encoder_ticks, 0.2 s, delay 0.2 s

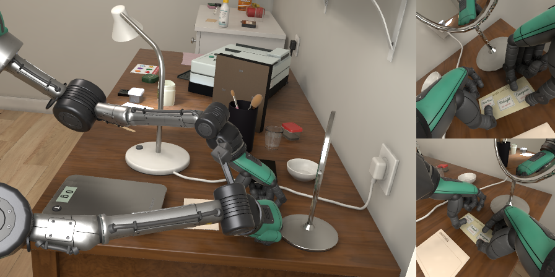R joints 71 9 -40 45 78 -56 -2, 696 9 13, -23 58 -78, 92 39 2, 8, tips 18 30 123, 16 62 125, 6 44 72, -10 41 64, -21 40 58. L joints 65 8 -36 62 18 -68 31, 724 82 -3, 1 -7 -100, -100 -2 -1, 26, tips 16 -19 107, 16 -76 107, 6 -43 74, -9 -40 66, -21 -39 60. Torso joints 152. Base. Camera 575 -745 529, 4 91 -41, 100 0 9
2855,2155,1590,2562,2934,1415,2020,8,18,30,123,16,62,125,6,44,72,-10,41,64,-21,40,58,2793,2141,1634,2749,2257,1280,2403,26,16,-19,107,16,-76,107,6,-43,74,-9,-40,66,-21,-39,60,152,0,0,2048

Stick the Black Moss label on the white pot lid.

2857,2149,1588,2546,2934,1415,2012,12,15,29,124,15,65,125,6,44,73,-10,41,65,-21,40,58,2809,2129,1635,2707,2265,1290,2391,26,16,-18,107,16,-76,107,6,-43,74,-9,-40,66,-20,-39,60,151,0,0,2048
